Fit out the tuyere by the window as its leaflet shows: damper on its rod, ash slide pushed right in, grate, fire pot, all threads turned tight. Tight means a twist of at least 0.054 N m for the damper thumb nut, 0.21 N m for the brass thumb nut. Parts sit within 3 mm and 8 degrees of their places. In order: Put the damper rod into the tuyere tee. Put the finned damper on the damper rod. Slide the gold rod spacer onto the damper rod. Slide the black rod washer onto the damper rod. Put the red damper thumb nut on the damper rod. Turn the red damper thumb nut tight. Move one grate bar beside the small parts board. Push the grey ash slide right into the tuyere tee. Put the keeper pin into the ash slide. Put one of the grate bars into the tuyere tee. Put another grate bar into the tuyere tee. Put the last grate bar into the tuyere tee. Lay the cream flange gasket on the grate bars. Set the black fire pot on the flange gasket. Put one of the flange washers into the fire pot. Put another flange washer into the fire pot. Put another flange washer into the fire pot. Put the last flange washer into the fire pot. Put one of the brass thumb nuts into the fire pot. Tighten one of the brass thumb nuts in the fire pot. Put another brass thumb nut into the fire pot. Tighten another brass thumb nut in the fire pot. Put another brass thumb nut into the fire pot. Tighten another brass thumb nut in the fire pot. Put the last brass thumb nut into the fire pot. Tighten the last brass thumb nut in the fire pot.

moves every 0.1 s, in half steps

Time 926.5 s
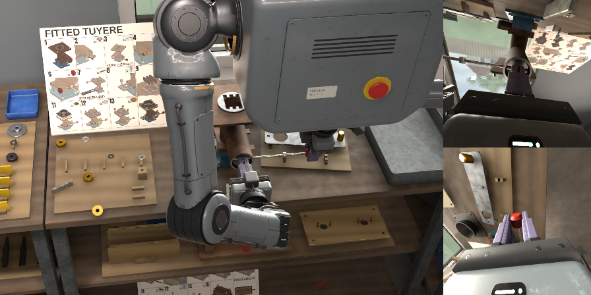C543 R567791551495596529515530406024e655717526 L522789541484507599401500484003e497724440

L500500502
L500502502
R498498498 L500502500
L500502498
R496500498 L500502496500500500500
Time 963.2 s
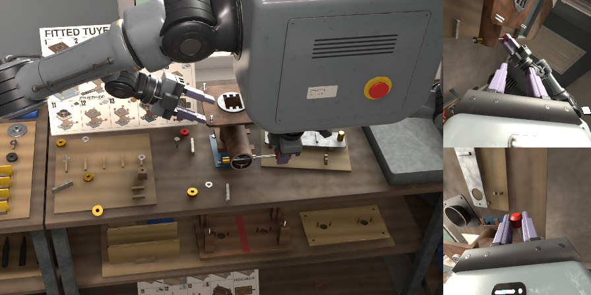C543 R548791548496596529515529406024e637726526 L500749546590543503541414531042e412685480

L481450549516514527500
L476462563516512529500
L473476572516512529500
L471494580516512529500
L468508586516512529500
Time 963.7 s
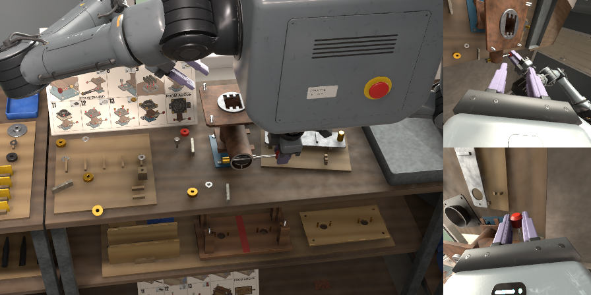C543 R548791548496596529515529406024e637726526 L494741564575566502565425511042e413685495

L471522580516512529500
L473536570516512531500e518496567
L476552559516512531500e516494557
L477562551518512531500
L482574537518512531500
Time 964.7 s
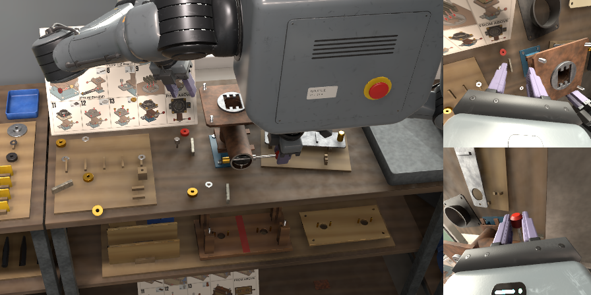C543 R548791548496596529515529406024e637727526 L484778589530594516593475474042e427695516

L491596507514510527500
L494586506515508523500
L494578506513506519500
L494570506511506517500
L497552508
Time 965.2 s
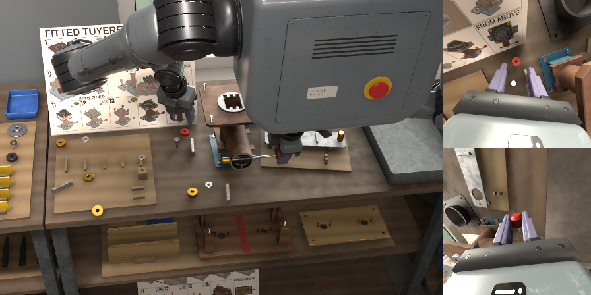C543 R548791548496596529515530406024e637726526 L482801592512596526593498464042e434703517

L500534504502500504500
L500516500
hold
hold
L498500500
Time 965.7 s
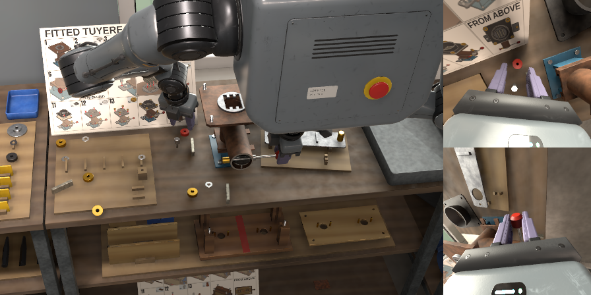C543 R548791548496596529515529406024e637726526 L483806592510596527593500464042e436705518

hold
hold
hold
hold
L500512504
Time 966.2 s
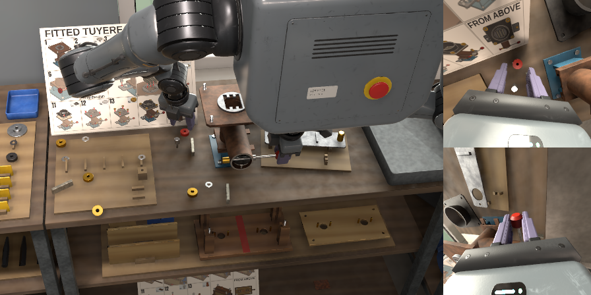C543 R548791548496596529515529406024e637726526 L483806592510596527593500464042e436705518

L501524508502500500500
L505534510
L503538512
L503532510
L500520506
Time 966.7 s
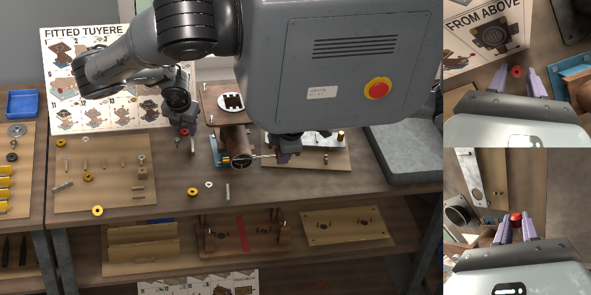C543 R548791548496596529515529406024e637726526 L484814595511596528593500464042e443708521

L498510502
hold
hold
L498498500500500500460
L498498500500500500460
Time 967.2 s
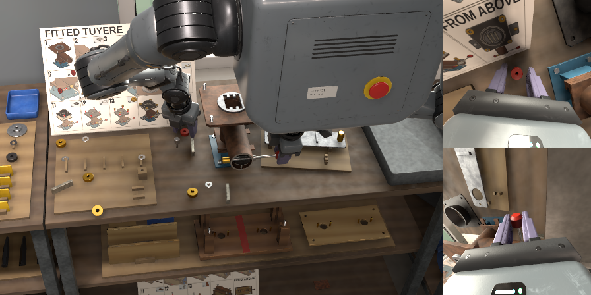C543 R548791548496596529515529406024e637726526 L484816596510596528593500464042e443708521

L498500500500500500460
hold
L498500500500500500467
hold
hold
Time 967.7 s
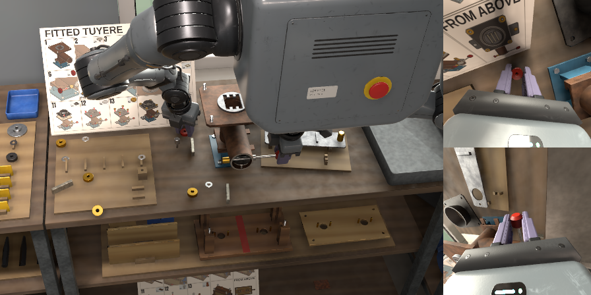C543 R548791548496596529515529406024e637726526 L484816596511596528593500464025e443708521

hold
hold
hold
hold
hold
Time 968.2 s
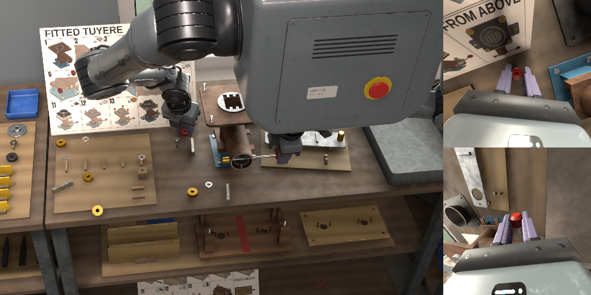C543 R548791548496596529515529406024e637726526 L484816596511596528593500464025e443708521

hold
hold
L498488496500500496500
L501476490499498492500
L504472476497496484500
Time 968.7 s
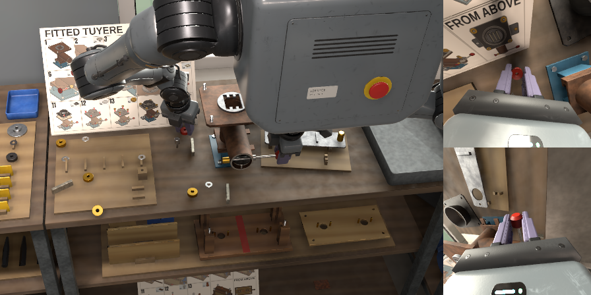C543 R548791548496596529515529406024e637726526 L484813595513595527594497465025e441708520

L508472462498494474500
L507472454498492468500
L509470454496492466500
L511470457496490464500
L509472454496490464500
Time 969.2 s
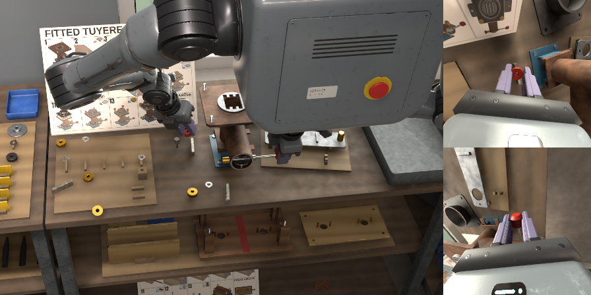C543 R548791548496596529516529406024e637726526 L487805583538588527591469473025e430705508

L509474454498492466500
L509474456498492466500
L509476456496492466500
L507478456496492466500
L507480456498492466500
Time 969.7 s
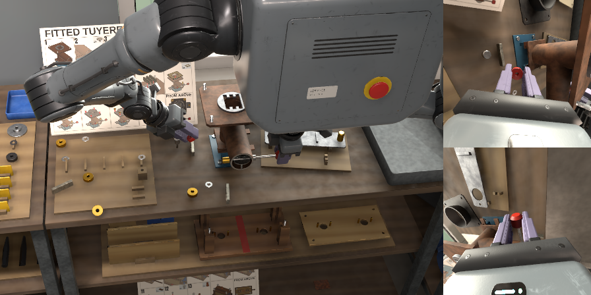C543 R548791548496596529515529406024e637726526 L490798571563573528578440482025e424702495

L509480454498490466500
L509482454496490466500
L507484456498492466500
L505486458498492466500
L505490456496492466500
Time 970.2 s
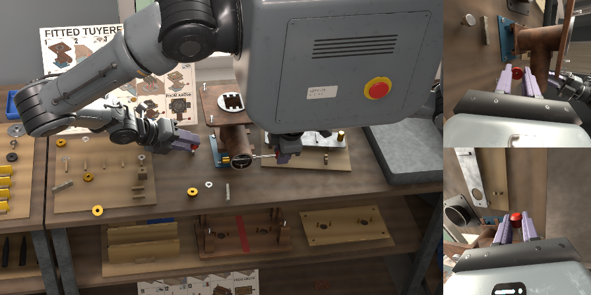C543 R548791548496596529515529406024e637726526 L492793560579552532558419489025e422702484

L505492456496492466500
L505492456498490466500
L505494458498490466500
L507494458498492466500
L507494458498492466500
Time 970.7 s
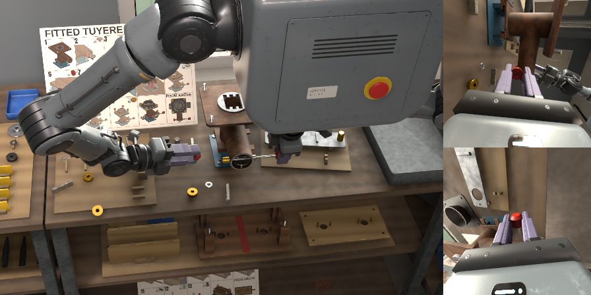C543 R548791548496596529515530406024e637726526 L494791547590523538526404496025e426706476

L507494456496490466500
L510494463496492470500
L518494469498494474500
L521496485499496484500
L522500495500498494500
